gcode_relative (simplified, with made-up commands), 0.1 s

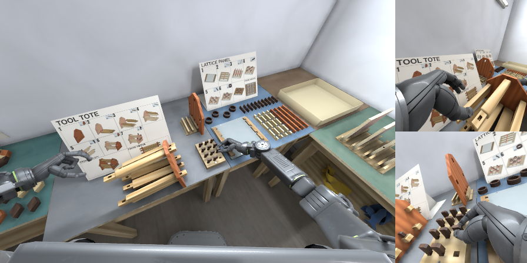R 519 -100 47, -29 86 -41, 95 30 -5, 0, tips 13 32 104, 13 48 105, 6 37 56, -8 34 50, -17 33 45. L 332 383 225, 14 -74 -66, -99 -5 -15, 39, tips 13 -13 104, 20 -65 106, 5 -65 105, -8 -34 55, -18 -33 50. Base. Camera 128 3 671, 63 1 -78, 2 -100 0

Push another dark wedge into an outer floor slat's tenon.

T1 G91 G1 X0.0 Y-0.2 Z4.2 A0.0 B0.0 C0.0 S0.4
